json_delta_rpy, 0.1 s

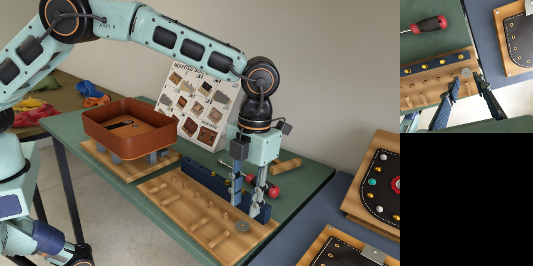R 563 -327 92, 0 0 -100, 33 -94 0, 40. Base. Camera 276 -727 477, 36 84 -41, 92 -39 2

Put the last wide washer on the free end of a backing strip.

{"arm": {"position": {"x": -0.1, "y": -0.4, "z": -9.4}}}
